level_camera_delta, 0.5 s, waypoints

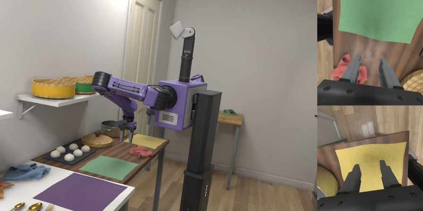R 11 544 2177, 0 100 0, 95 0 -30, 45. L -134 546 1699, 0 100 0, -95 0 30, 44. Base. Camera 1457, 2 18 98, 99 -11 0

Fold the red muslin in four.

R493511414 L522512504500500500500
